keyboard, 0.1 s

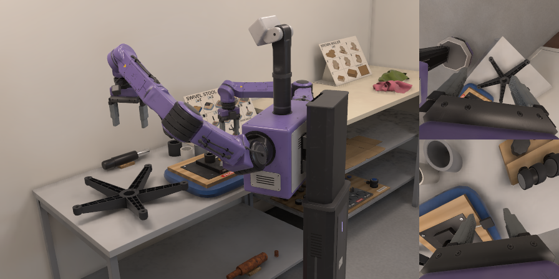R 51 754 2149, 0 100 -1, 90 0 43, 62. L -287 466 1484, 0 100 0, -94 0 34, 94. Base. Camera 1600, -2 34 94, 100 6 0

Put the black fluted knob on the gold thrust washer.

R> d4 f7 w22 q2
